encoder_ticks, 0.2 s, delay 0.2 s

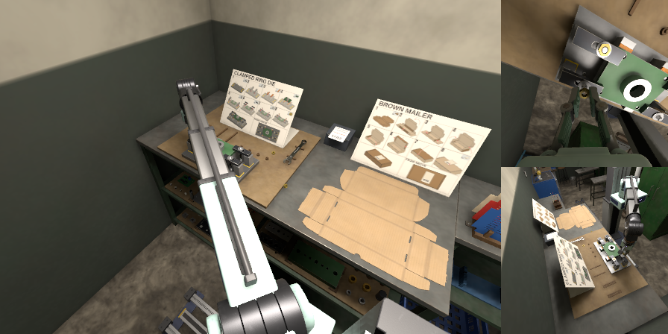R joints 36 96 178 178 0 -96 -153, 705 -481 145, 0 0 -100, -89 -45 0, 16. Torso joints 658. Base. Camera 1 102 792, 41 -59 -70, -83 -56 0
2462,3139,178,178,2051,959,305,16,658,0,0,2048

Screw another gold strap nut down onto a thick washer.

2461,3133,178,178,2051,965,277,8,658,0,0,2048
